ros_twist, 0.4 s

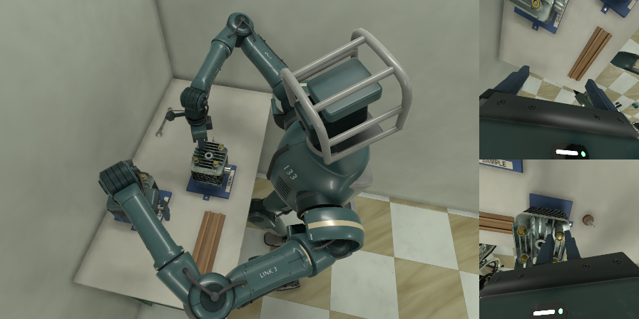R 379 -175 196, -1 0 -100, 16 -99 0, 21. L 510 132 278, 1 0 -100, -100 1 -1, 110. Base. Camera 271 432 1016, -3 -54 -84, -100 3 1

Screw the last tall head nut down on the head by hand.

right_twist: {linear: {x: 0.001, y: -0.001, z: 0.000}, angular: {x: 0.02, y: 0.00, z: 2.19}}
right_gripper: {position: 0.021}
left_twist: {linear: {x: 0.000, y: 0.000, z: 0.000}, angular: {x: 0.00, y: 0.00, z: 0.00}}
left_gripper: {position: 0.110}
cmd_vel: {linear: {x: 0.000, y: 0.000}, angular: {z: 0.000}}
